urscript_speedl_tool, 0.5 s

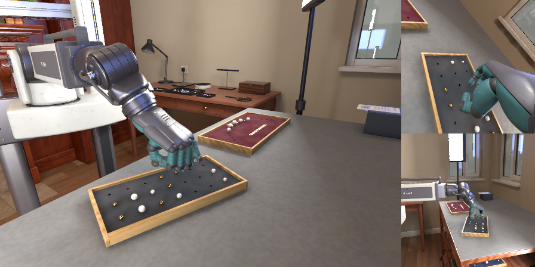R -57 239 431, -5 100 3, 95 6 -32, 6, tips 18 30 104, 18 65 105, 7 36 86, -8 31 78, -18 32 70. Camera 282, -1 34 94, 100 2 0

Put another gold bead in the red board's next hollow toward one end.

speedl(in_tool([-0.021, -0.006, 0.021, -0.02, 0.00, 0.01]), a=5)
rq_move(239)
set_thumb([0.000, 0.000, 0.000])
set_index([0.000, 0.000, 0.000])
set_middle([0.000, 0.000, 0.000])
set_ring([0.000, 0.000, 0.000])
set_little([0.000, 0.000, 0.000])
